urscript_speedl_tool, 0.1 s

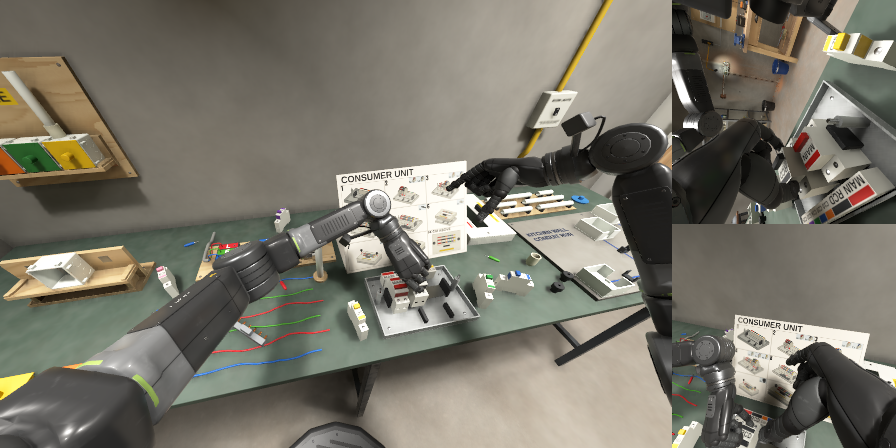R 280 278 405, -59 80 -8, -19 -4 98, 65, tips 15 -8 124, 15 101 125, 6 43 74, -10 40 66, -22 39 59. L 200 480 346, 56 82 11, -18 0 98, 25, tips 14 -19 124, 15 -74 125, 6 -45 63, -10 -43 56, -22 -42 51. Base. Head 10 39. Camera 572, 0 65 76, 100 1 0

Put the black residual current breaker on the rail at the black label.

speedl(in_tool([0.000, 0.000, 0.000, 0.00, 0.00, 0.00]), a=5) # right
rq_move(83) # right
set_thumb([0.000, 0.000, 0.000]) # right
set_index([0.000, 0.000, 0.000]) # right
set_middle([0.000, 0.000, 0.000]) # right
set_ring([0.000, 0.000, 0.000]) # right
set_little([0.000, 0.000, 0.000]) # right
speedl(in_tool([0.005, 0.000, 0.000, 0.00, 0.00, 0.00]), a=5) # left
rq_move(228) # left
set_thumb([0.000, 0.000, 0.000]) # left
set_index([0.000, 0.000, 0.000]) # left
set_middle([0.000, 0.000, 0.000]) # left
set_ring([0.000, 0.000, 0.000]) # left
set_little([0.000, 0.000, 0.000]) # left
set_base([0.000, 0.000, 0.00])
set_head([0.00, 0.00])
